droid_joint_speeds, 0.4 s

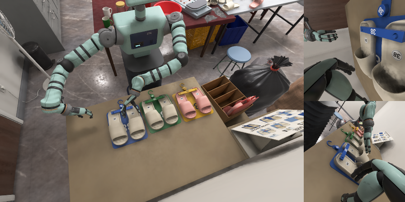R joints 33 76 -12 69 148 -110 -46, 465 -490 925, 2 2 -100, 25 97 2, 40, tips 12 13 104, 17 66 105, 3 66 106. L joints 92 8 -85 78 35 -54 28, 532 -223 916, 80 1 -60, -1 100 0, 80, tips 12 7 104, 17 -86 105, 3 -86 105. Torso joints 221. Base. Camera 925 -226 1715, -48 16 -86, 32 95 0

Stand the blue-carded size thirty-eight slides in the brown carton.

[0.01, 0.00, -0.01, 0.05, -0.02, 0.02, 0.04, 0.51, 0.000, 0.000, 0.000, 0.000, 0.000, 0.000, 0.000, 0.000, 0.000, -0.01, 0.04, 0.00, 0.04, -0.02, 0.01, 0.01, 0.00, 0.000, 0.000, 0.000, 0.000, 0.000, 0.000, 0.000, 0.000, 0.000, 0.000, -0.046, -0.144, -0.002]
